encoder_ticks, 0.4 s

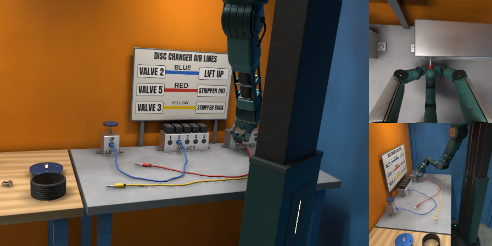R joints 77 25 69 53 -93 62, 314 -450 902, 35 -27 -90, -79 -59 -14, 11, tips 0 -15 153, 13 7 152, 10 -6 134. Torso joints 773. Base. Camera -529 927 1356, 63 -74 -24, -74 -66 8
2928,2335,2837,2654,990,2751,11,0,-15,153,13,7,152,10,-6,134,773,0,0,2048

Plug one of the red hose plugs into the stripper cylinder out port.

2927,2335,2835,2654,993,2750,26,0,-28,151,21,12,151,9,-6,134,773,0,0,2048
